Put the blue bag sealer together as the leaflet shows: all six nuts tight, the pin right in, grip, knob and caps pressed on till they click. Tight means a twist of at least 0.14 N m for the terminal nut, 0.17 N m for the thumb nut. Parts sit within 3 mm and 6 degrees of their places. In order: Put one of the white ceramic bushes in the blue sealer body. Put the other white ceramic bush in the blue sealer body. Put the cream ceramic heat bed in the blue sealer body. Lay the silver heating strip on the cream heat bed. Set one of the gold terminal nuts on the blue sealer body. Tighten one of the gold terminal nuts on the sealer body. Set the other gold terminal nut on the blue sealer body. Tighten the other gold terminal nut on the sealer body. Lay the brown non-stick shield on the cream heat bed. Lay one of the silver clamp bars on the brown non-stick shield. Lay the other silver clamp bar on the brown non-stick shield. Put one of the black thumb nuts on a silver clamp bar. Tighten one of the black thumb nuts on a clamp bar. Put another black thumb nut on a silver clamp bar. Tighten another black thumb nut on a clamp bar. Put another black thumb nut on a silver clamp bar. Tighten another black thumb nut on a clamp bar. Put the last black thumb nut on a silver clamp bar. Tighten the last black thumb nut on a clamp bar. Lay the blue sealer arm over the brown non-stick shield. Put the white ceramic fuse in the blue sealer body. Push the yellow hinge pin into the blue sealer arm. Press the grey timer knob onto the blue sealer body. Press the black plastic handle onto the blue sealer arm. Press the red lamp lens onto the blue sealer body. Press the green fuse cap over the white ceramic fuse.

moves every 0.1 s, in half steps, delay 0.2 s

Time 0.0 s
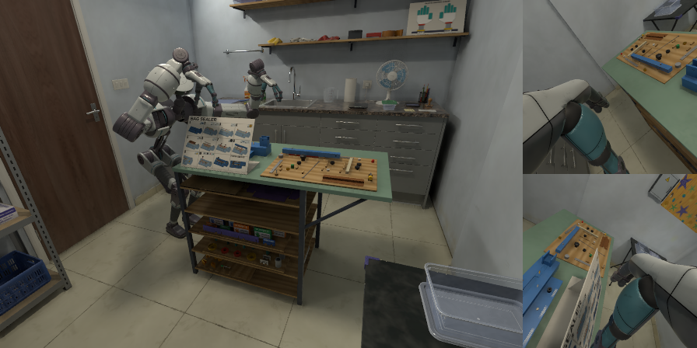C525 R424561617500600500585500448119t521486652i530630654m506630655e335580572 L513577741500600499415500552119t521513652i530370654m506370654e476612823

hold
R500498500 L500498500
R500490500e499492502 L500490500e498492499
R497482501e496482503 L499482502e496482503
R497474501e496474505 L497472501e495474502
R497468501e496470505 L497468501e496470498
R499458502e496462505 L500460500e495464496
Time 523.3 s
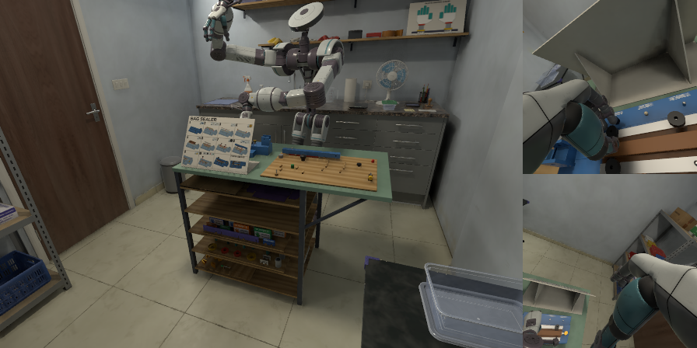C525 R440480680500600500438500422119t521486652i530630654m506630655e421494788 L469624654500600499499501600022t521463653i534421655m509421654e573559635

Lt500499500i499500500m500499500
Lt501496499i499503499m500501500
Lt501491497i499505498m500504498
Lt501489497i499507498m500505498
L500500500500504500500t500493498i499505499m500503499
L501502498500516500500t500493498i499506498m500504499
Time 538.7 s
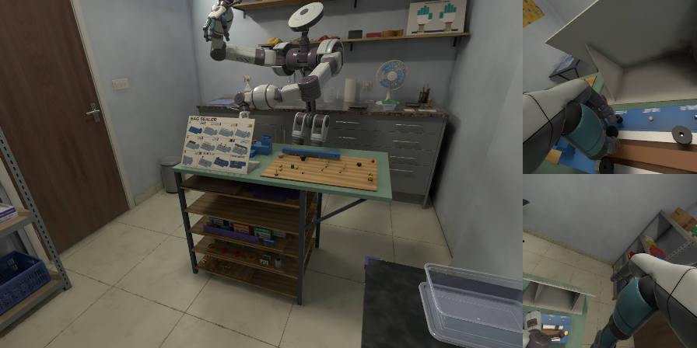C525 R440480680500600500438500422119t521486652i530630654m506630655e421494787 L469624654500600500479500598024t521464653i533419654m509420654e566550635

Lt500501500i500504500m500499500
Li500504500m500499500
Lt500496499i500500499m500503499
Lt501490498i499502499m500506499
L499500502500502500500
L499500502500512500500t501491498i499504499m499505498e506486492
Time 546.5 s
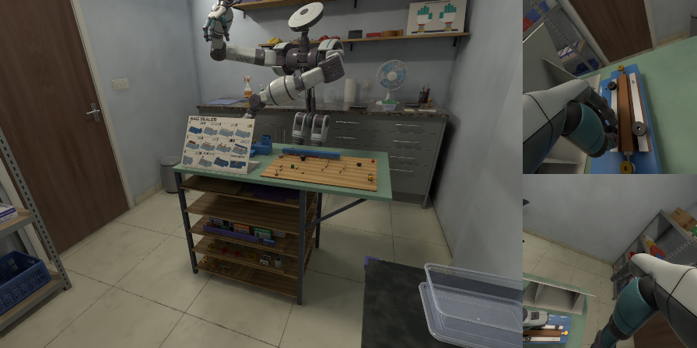C525 R440480680500600500438500422119t521486652i530630654m506630655e421494788 L470624654511599501599489511013t522458653i534425655m509424654e590526620

L500498500499420502500t500499500i500499500
L500498500498410499500t501500500i500499500m500499500e461530516
L502504501498406499500t501503500i499496500m500497500
L499504502496406498500m500496500e438532525
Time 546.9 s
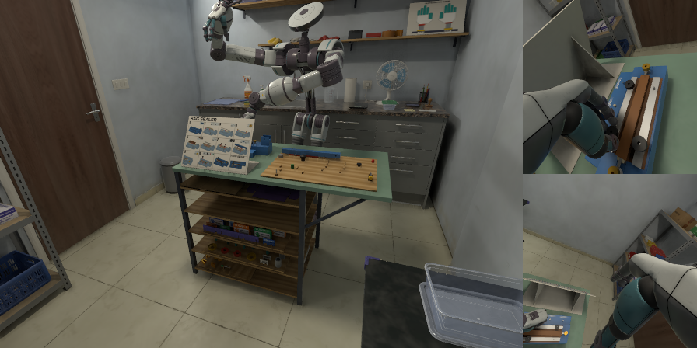C525 R440480680500600500438500422119t521486652i530630654m506630655e422493788 L469624654508599506584489554017t522461653i534423655m509423654e588531621

L500504500496406498500m500498500
L499500502496408498500t500501500i500499500e434534534
L502502501497418496500t499501500
L499502502499434497500e452526530
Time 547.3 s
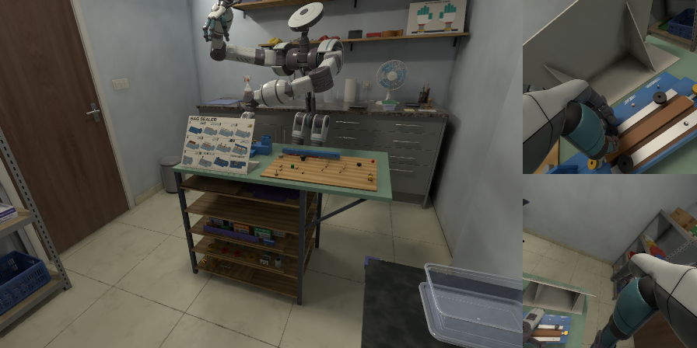C525 R440480680500600500438500422119t521486652i530630654m506630655e421494787 L469624654502599511530489595024t522464653i533419655m509419654e578539626

L499504502499462497500
L500502500498486499500
hold
hold
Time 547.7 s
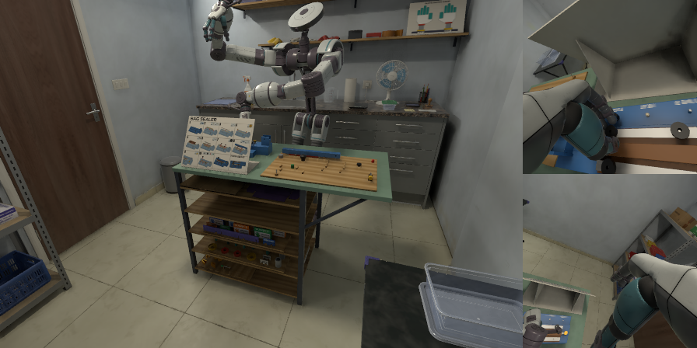C525 R440480680500600500438500422119t521486652i530630654m506630655e421494788 L469625654498599511484489598024t522464653i533419655m509420654e569544632

hold
hold
Lt500497500i501505500m500503500
Lt500495500i501506500m500505500
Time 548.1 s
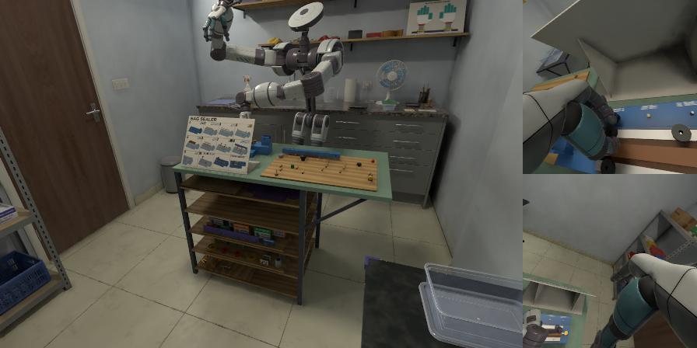C525 R440480680500600500438500422119t521486652i530630654m506630655e421494788 L469625654498599510483489598024t522464653i533419655m509420654e569545632

Li500506500
Lt500501500i500507499m500505500
Lt500495499i499504499m500502499
Lt501482495i498509497m500507497
Lt503470489i497513495m499511494
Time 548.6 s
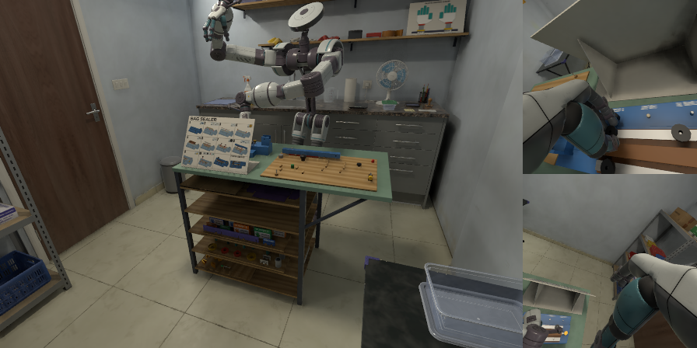C525 R440480680500600500438500422119t521486652i530630654m506630655e421494788 L469625653498599510483490598017t522463653i534425655m509424655e569545632

L499500502t503473490
L500500500500506500500t503474491i498514495m499512495
L500500500500516500500m500513495
L500502500500528500500t503474491i497515495
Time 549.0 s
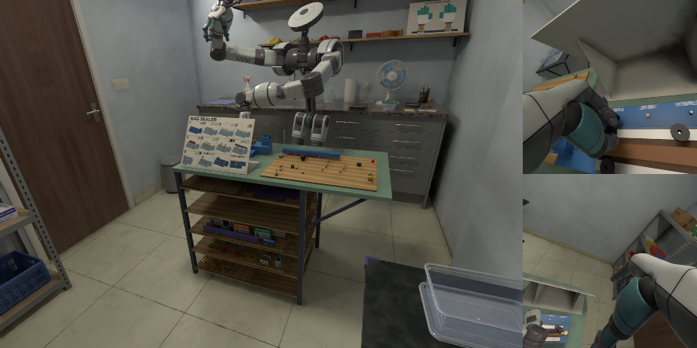C525 R440480680500600500438500422119t521486652i530630654m506630655e421494788 L469625654498599510483489598013t522458652i534426655m508424654e569545632

L500502500500542500500t502473490m500514494
L500502500500558500500t503471489i497515494m499515493e533472478
L500502500500572500500i497515494
L500502500500572500500
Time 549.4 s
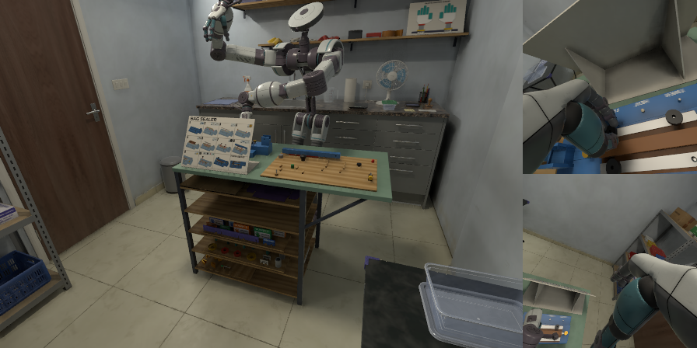C525 R440480680500600500438500422119t521486652i530630654m506630655e421494788 L469625654501599510508490599012t522458653i534427655m509424654e572543630

L500502500500564500500e542474478
L500502500500546500500
L500502500502522501500
hold
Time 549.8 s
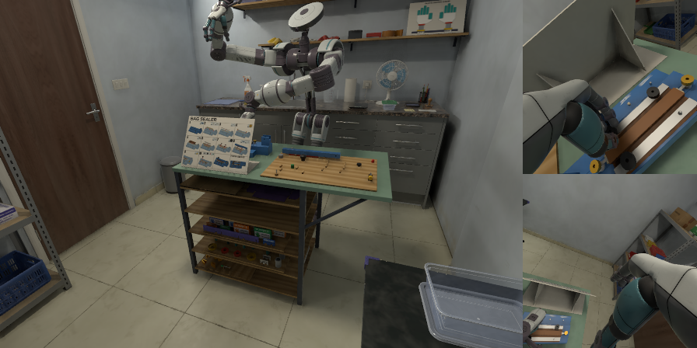C525 R440480680500600500438500422119t521486652i530630654m506630655e421494788 L469624654507599508556490582011t522458653i535428654m508425654e581535624

hold
hold
L500502500500522500500
L500502500500548500500
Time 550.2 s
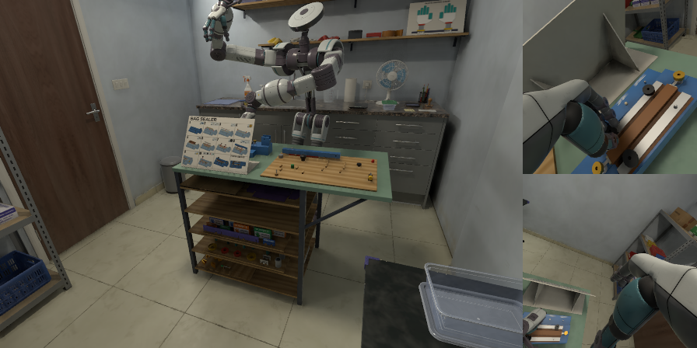C525 R440480680500600500438500422119t521486652i530630654m506630655e421494788 L469624654507599509558489581011t522458653i535428654m508425654e582535624

L500500500500566500500e534474485
L501502498500576500500
L500502500502576501500e526468488
L500502500502564501500t500471488
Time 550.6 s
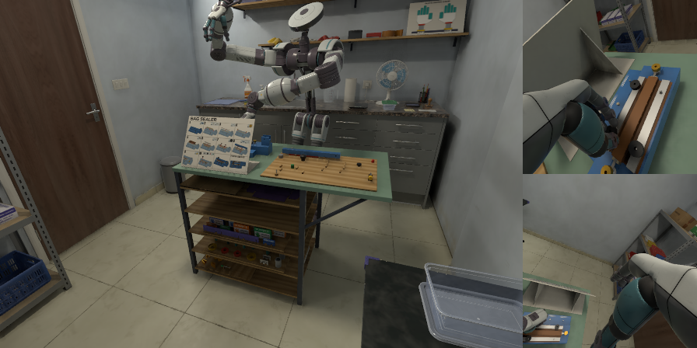C525 R440480680500600500438500422119t521486652i530630654m506630655e421494788 L469624654510599505583489554011t523458653i535427654m508425654e586532622

L500502500502538501500
hold
hold
hold
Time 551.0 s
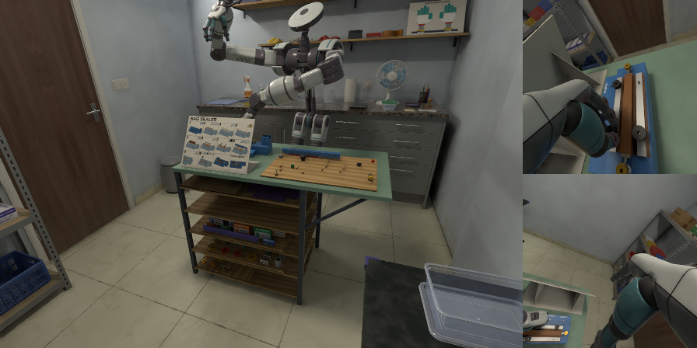C525 R440480680500600500438500422119t521486652i530630654m506630655e421494788 L470624654511599501597489520011t524457653i535427655m508426654e590527620

Lt499486495i498508497m500507497
Lt500501500i500501500m500501500
L498502499499502502500i500499500m500499500
L500502500
Lt499499500i500499500m500498500
Lt499500500i500499500
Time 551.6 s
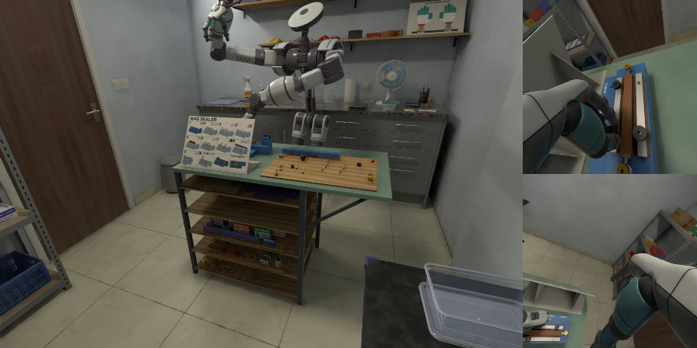C525 R440480680500600500438500422119t521486652i530630654m506630655e421494788 L469624654510599502598489519015t525461653i535425655m507425654e590527620

Lt499503500i500496500m500496500
Lt499503499i500496499m500495499
Li500497500
Lt499501500i500498500m500499500
Lt498500501i499499501m501501501
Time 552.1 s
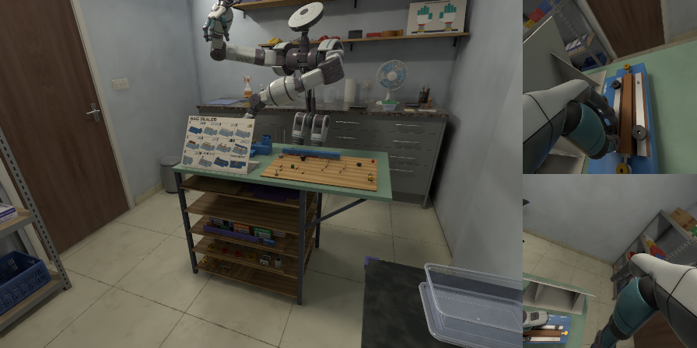C525 R440480680500600500438500422119t521486652i530630654m506630655e421494788 L469625654510599501598490519021t524463653i535422655m507421654e590527620

Lt498500501i499500500
hold
Lm501500500
Lt499501500
hold
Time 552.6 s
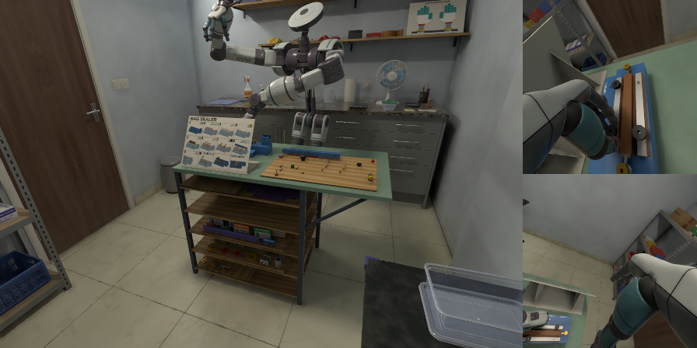C525 R440480680500600500438500422119t521486652i530630654m506630655e421494788 L469625654510599501598490519023t522464653i534420655m509420654e590527620

hold
L500498500500482500500
L500498500500460500500e492512503
L500498500500438500500
L497496501500420500500e471528513
L499498502500404500500
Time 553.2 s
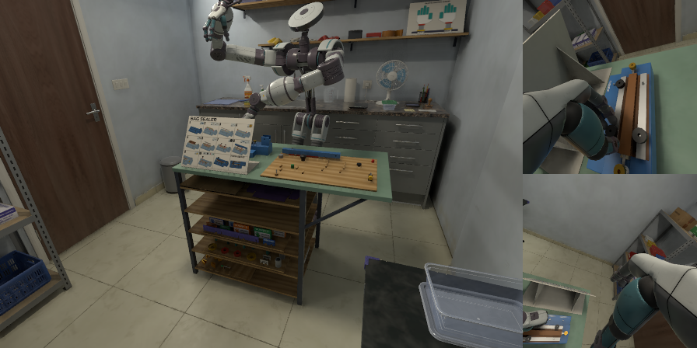C525 R440480680500600500438500422119t521486652i530630654m506630655e421494788 L470624654510599503594489533024t521465653i534420655m509420654e590528620

L500500500497396501500e440536526
L501504503496392498500
L499502502496394498500e424538536
L499502502496406498500
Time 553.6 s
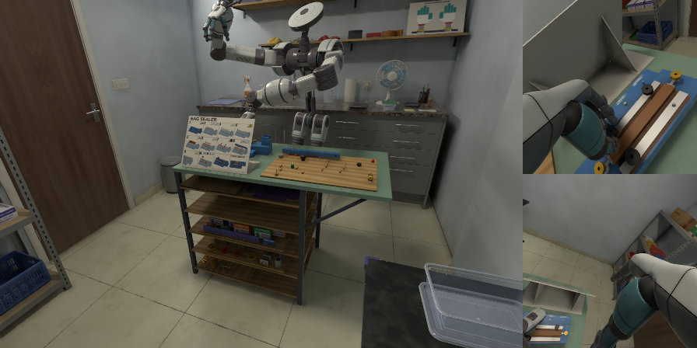C525 R440480680500600500438500422119t521486652i530630654m506630655e422494788 L470624654505599510554489584024t521465653i534420655m509420654e582536624

L497502501496422498500
L499502502499454497500e464518523
L500500500499484497500
hold
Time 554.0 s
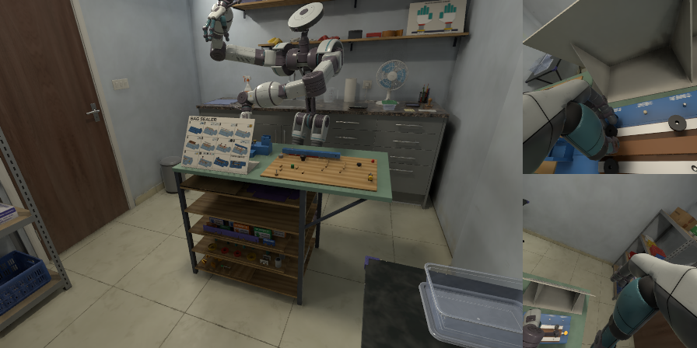C525 R440480680500600500438500422119t521486652i530630654m506630655e421494787 L469625654498599511488489599024t521465653i534420655m509420654e570545631

hold
hold
hold
hold
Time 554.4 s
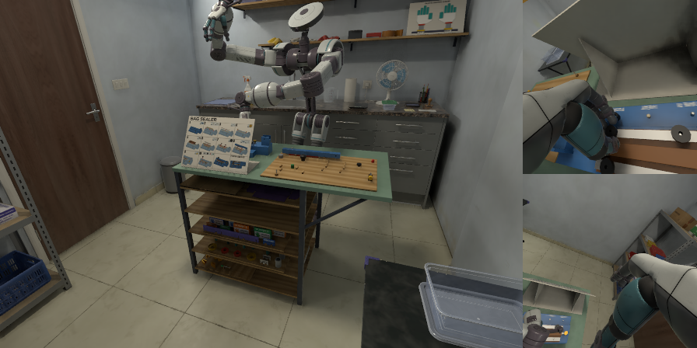C525 R440480680500600500438500422119t521486652i530630654m506630655e421494788 L469625654498599510481489598024t521465653i534420655m509420654e568545632

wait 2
Lt500496500i500504500m500504500
Lt500495500i500505500m500505500
Lt500495500i500505500m500505500
Lt500498500i500506500m500499500
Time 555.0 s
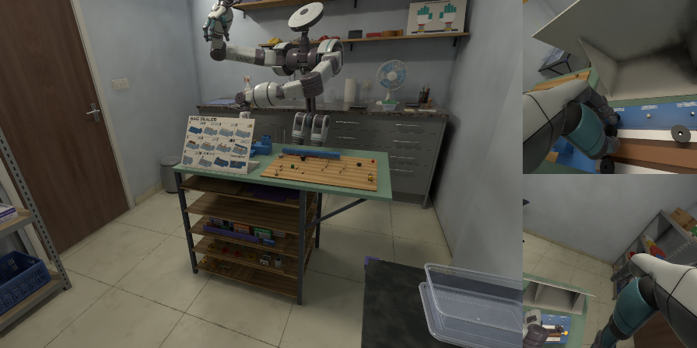C525 R440480680500600500438500422119t521486652i530630654m506630655e421494788 L469624654498599510481490598021t521463653i534422655m509421655e568545632

Lt501489497i499505499m499506498
Lt502478492i498510496m499511495
Lt502476491i497510495m499512494
L500500500t502480493i498510496m500510495
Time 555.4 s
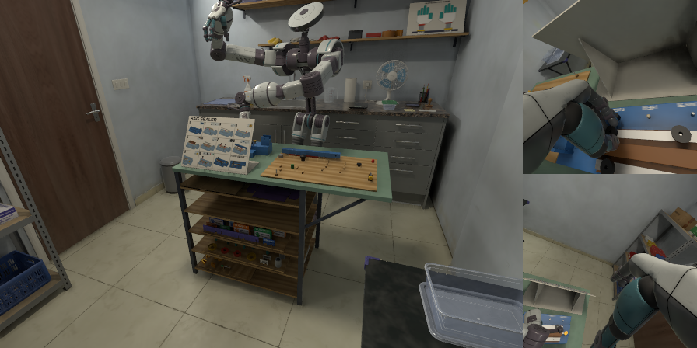C525 R440480680500600500438500422119t521486652i530630654m506630655e421494788 L469624654498599510481490598015t522460653i534425655m509423655e568544632

L500500500500506500500t502480494i498511497m500511496
L500500500500516500500
L498500499500528500500i498512496
L500502500500542500500
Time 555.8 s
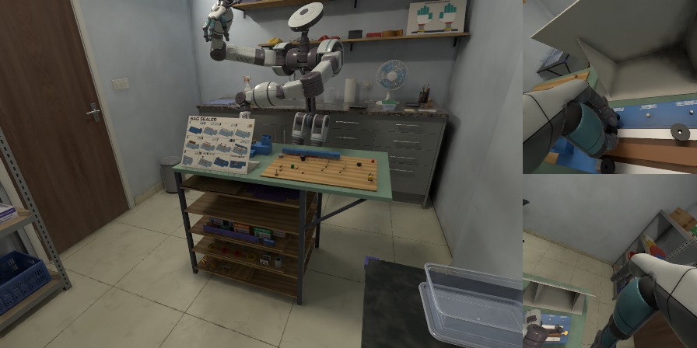C525 R440480680500600500438500422119t521486652i530630654m506630655e421494788 L469624654499599510484489598014t521458653i534425655m509424654e568544632

L500502500500558500500t501478492m499512495e534472477
L498502499500572500500t501475491i497514495m499512495
L498502499500574500500t499472489i496515494m499513494
L500502500502564501500t498472489i497515494m500513494e544476479
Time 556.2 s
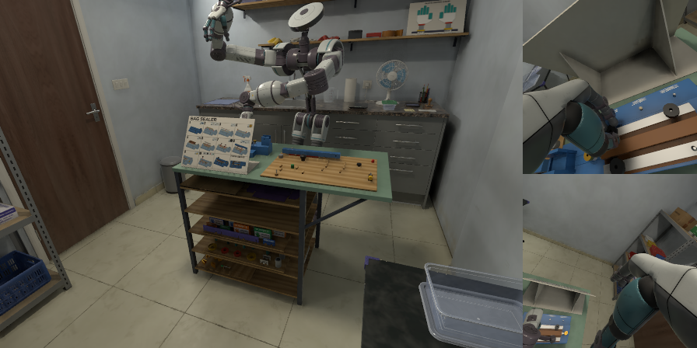C525 R440480680500600500438500422119t521486652i530630654m506630655e421494787 L469624654503599510519490598012t525458653i535426655m508426654e573541629

L500502500501546503500t496472489i497516494
L498502499501522503500t495473489
hold
hold
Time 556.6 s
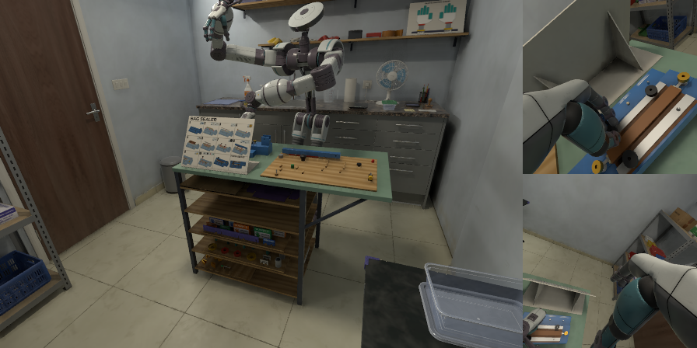C525 R440480680500600500438500422119t521486652i530630654m506630655e421494788 L470624654506599508556490582010t527456652i535425654m508426654e581535624

Lt493474489
L498500499500500500500
hold
hold
L498502499t492475490
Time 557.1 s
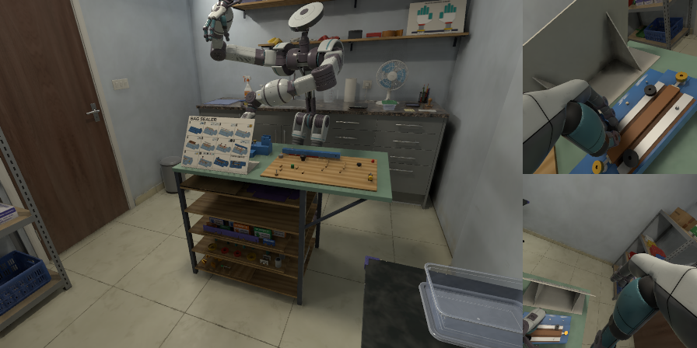C525 R440480680500600500438500422119t521486652i530630654m506630655e421494788 L470624654506599509556489582010t527456652i534425655m508426654e582535624

Lt495485495i498510497m500508496
Lt500499500i500502500m500502499
Lt504507502i500499500m500500499
Lt504507502m500499500
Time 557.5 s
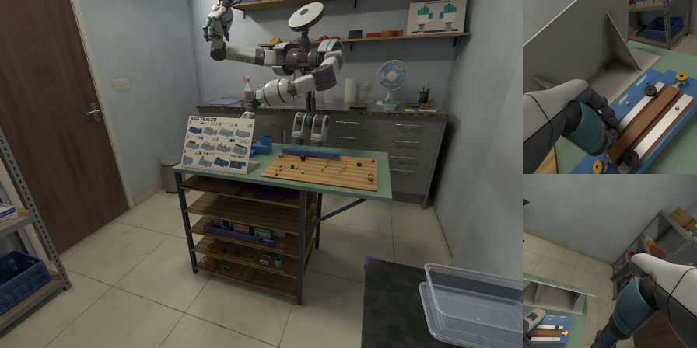C525 R440480680500600500438500422119t521486652i530630654m506630655e421494788 L470624654506599510556488582003t522449650i535425655m508425655e582535624

Lt504507502i500499500m500498500
Lt503507502i500498500m500498500
Lt503511502i500496500m500495500
Lt504512502m500496500
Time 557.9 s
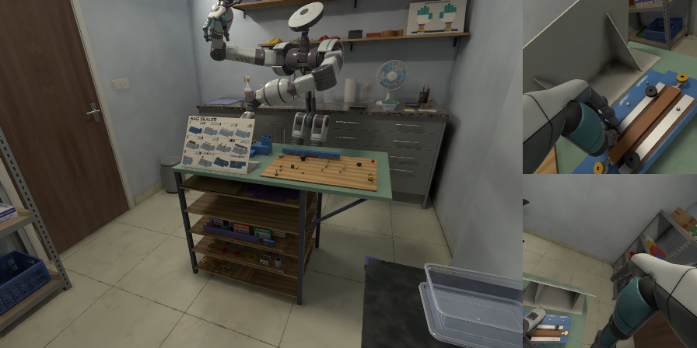C525 R440480680500600500438500422119t521486652i530630654m506630655e421494788 L469624653506599509557489582007t524452650i535424655m508425655e582535624

Lt504513502
Lt503510502
Lt498502501m500499500
Lt495499501i499500500m501499500
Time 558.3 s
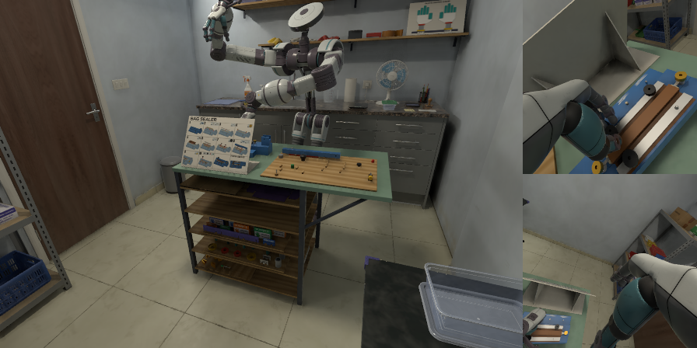C525 R440480680500600500438500422119t521486652i530630654m506630655e421494788 L469625654506599509557489582023t528464652i535420655m508420655e582536624

Lt495498500
Lt496499500
hold
hold
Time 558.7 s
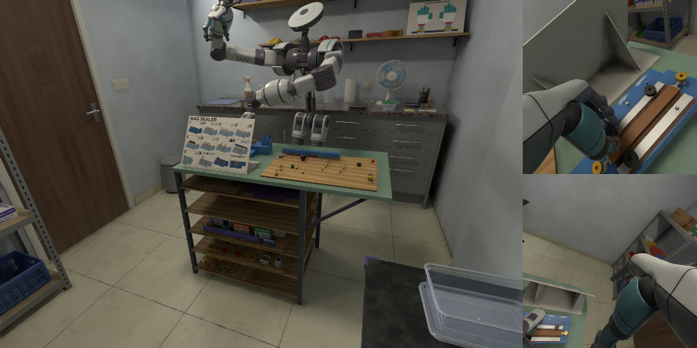C525 R440480680500600500438500422119t521486652i530630654m506630655e421494788 L469624654506599509556489582024t523464653i534420655m509420655e582535624

Lt499503500i500497500m500497500
Lt499506500i500494500m500494500
Lt500509500i500492500m500492500
Li500494500
hold
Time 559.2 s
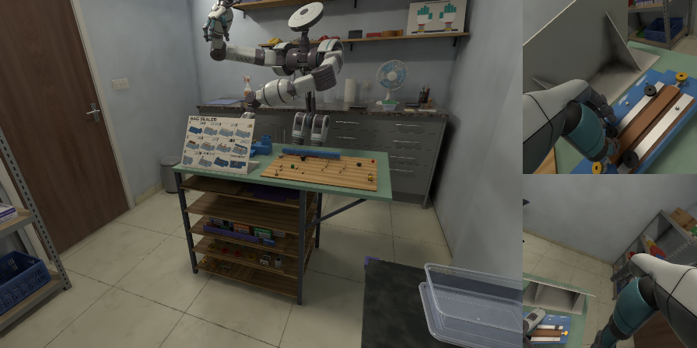C525 R440480680500600500438500422119t521486652i530630654m506630655e421494788 L469624654506599509556489582032t521468653i534416655m509415655e582535624

Lt500501500
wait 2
L500494500
L500476500
L505454498
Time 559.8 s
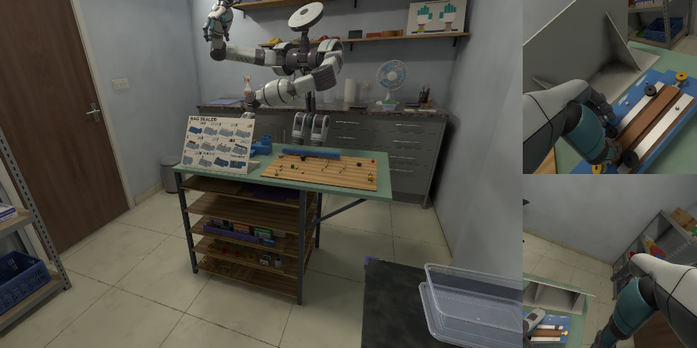C525 R440480680500600500438500422119t521486652i530630654m506630655e421494788 L469624654506599509556489582042t522473653i534411655m509411655e582536624

L518430491e525458486
L543430481497500501500e548452479
L578456465497498501500e579466474
L603488453500496500500e604486473
